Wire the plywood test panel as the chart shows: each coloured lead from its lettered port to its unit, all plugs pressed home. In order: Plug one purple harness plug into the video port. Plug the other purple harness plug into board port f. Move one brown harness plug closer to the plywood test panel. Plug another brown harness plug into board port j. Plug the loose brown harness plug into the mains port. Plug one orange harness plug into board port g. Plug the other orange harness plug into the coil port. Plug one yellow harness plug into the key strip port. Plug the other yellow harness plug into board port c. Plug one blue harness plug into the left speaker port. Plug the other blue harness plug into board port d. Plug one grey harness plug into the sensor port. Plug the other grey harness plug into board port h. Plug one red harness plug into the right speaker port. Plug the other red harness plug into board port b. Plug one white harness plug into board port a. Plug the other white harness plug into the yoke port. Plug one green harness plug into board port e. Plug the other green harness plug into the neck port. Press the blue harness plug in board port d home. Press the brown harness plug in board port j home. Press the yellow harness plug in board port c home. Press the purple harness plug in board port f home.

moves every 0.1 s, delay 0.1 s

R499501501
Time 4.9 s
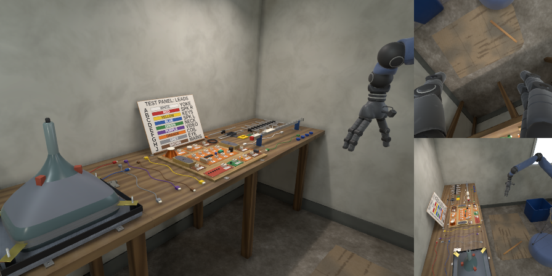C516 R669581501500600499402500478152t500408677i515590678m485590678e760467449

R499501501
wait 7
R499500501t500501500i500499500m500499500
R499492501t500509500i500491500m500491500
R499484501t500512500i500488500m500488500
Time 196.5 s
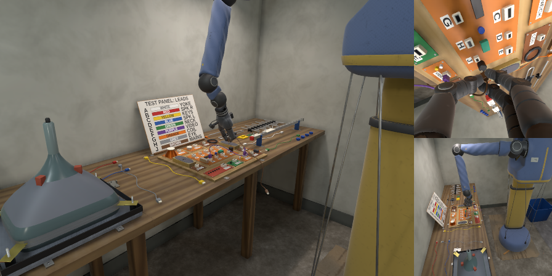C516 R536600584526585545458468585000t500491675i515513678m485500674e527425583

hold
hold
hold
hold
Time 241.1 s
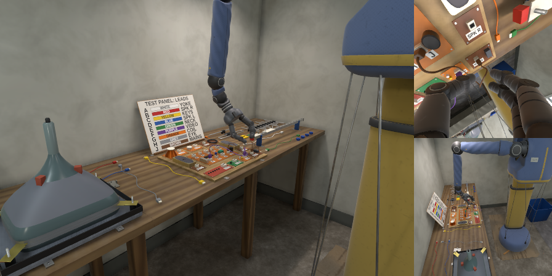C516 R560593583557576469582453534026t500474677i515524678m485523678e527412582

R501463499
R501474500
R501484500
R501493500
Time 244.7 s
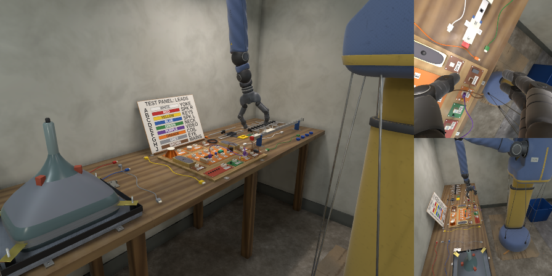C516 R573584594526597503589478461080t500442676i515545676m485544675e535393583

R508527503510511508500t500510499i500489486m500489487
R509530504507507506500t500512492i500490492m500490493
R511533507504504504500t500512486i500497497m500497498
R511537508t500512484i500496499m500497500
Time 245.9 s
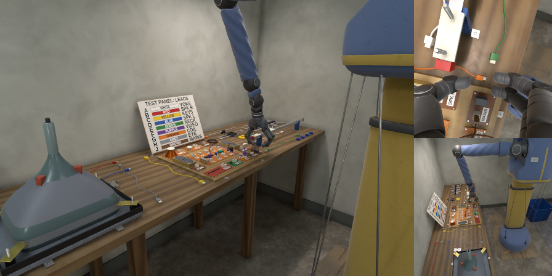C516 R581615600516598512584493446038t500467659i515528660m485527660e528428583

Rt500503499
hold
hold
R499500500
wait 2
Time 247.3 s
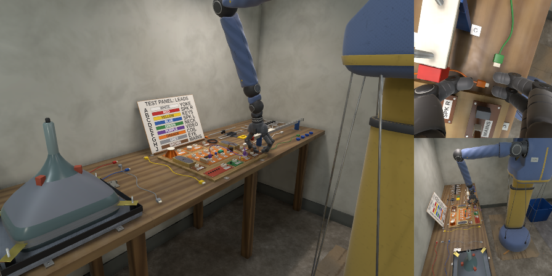C516 R581624602515598513584494446035t500470658i515528660m485528660e528437582

R501502499
hold
hold
Rt500500501
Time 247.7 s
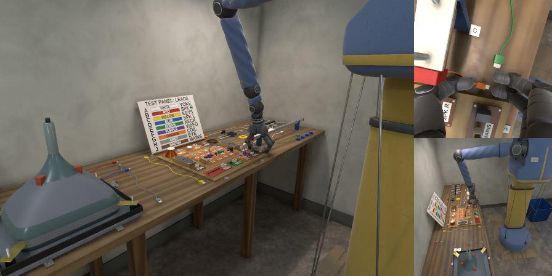C516 R581624602515598513584494446035t500470658i515528660m485528660e528438582

hold
R501503499
R501505499
R501507499
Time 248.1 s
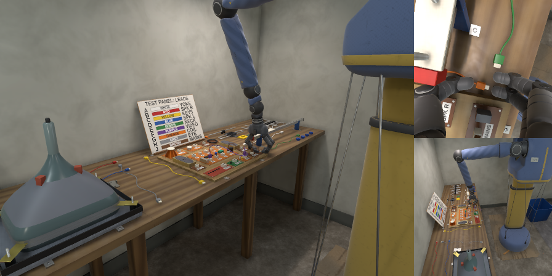C516 R581625602515598513584494446034t500471658i515528660m485528660e528439582

R501499499t500500501
hold
hold
hold
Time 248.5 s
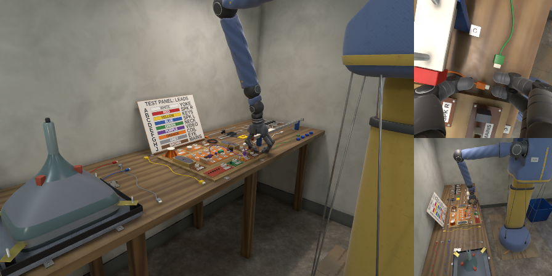C516 R581624602515598513584494446035t500471659i515528660m485528660e528438582

hold
hold
Rt500505500i500496500m500495500
R500500499
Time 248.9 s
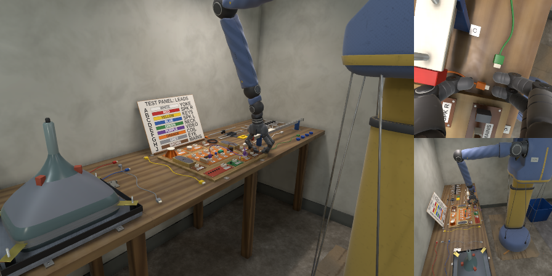C516 R581624602515598513584494446033t500471659i515527660m485527660e528438582

R500499499t500500499i500500501m500500501
Rt500503498i500497499m500497499
R501499500t500509496i500493497m500493497
Rt500515493i500488494m500488494
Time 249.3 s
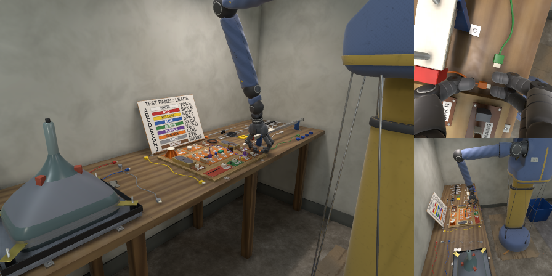C516 R581624602515598513584494446023t500477657i515523659m485523659e528438582

Rt500499502i500500501m500500501
Rt500495503
Rt500494503m500501501
R500500499t500497501
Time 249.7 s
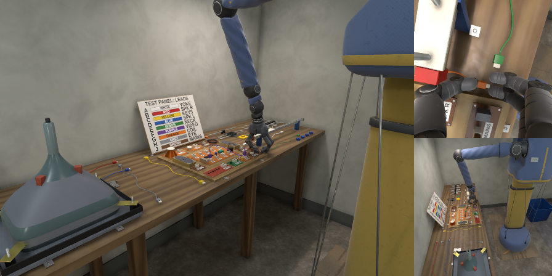C516 R581624602515598513584494446023t500476659i515522659m485523660e528438582

R500496499
R499492498
R498483498
R498475497t500497500i500504500m500503500
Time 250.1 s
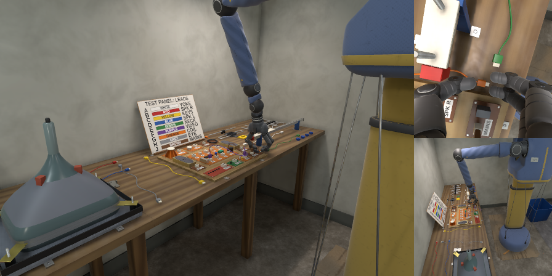C516 R581620601515598513584494446025t500475659i515522660m485523660e528434583

R498464497
R498457497500499500500t500498500
R495454495
R493457492499498500500t500498500i500502500m500502500
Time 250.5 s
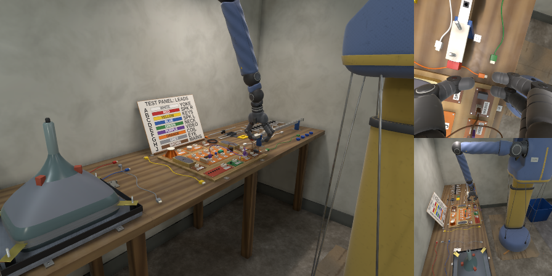C516 R579603600515598514584495446031t500473659i515526660m485526660e529415584

R491467491499497500500m500502500
R492481492499496500500
R496499494499496500500
R501514498
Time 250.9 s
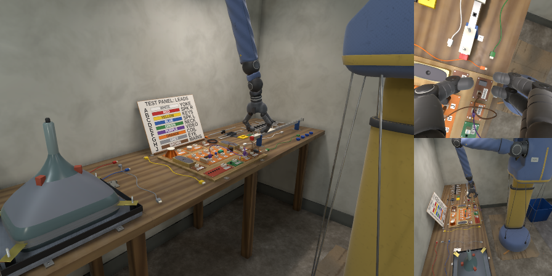C516 R576594597514598513587494450034t500471659i515528660m485528660e531405583

R506528502
R510536505
R510537505
R508533505
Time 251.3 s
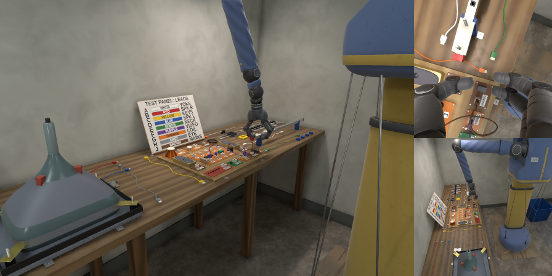C516 R579608599514598513587494451034t500471659i515528660m485528660e529420584

R506524503
R504516501
R502508500
hold
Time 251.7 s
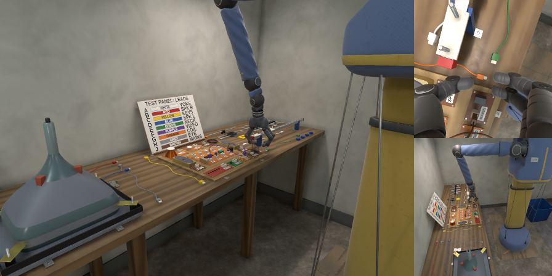C516 R581615600514598513587494451034t500471659i515528660m485528660e528428583

hold
R501505501
R501511503500502500500
R502517504500503500500
R503519504501503500500
